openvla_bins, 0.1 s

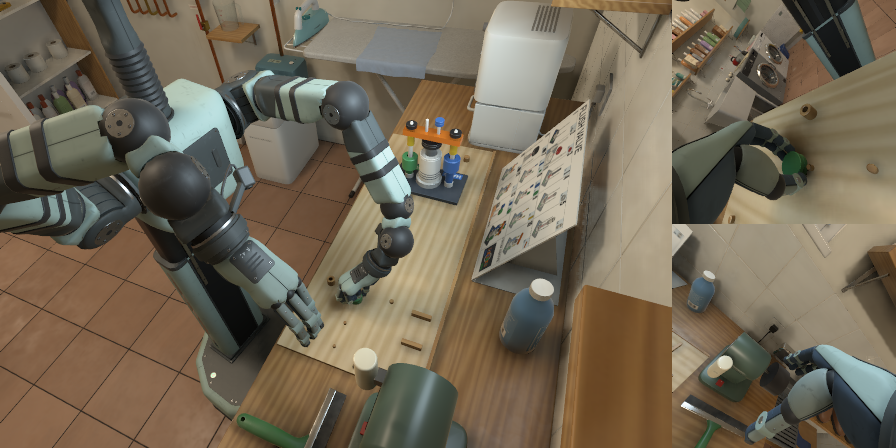R -65 105 539, 9 66 75, 82 38 -44, 81, tips 13 -10 103, 18 89 104, 3 90 105, -11 90 102. L 44 167 995, 9 65 75, 95 -27 12, 25, tips 13 -18 104, 20 -56 105, 5 -56 105, -8 -34 53. Base. Camera 883, -9 -66 -75

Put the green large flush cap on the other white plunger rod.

128 128 128 128 128 128 255 128 128 128 128 128 128 128 128 128 128 128 128 127 123 123 128 128 128 32 128 128 128 128 129 128 128 128 128 128 128 127 128 128 128
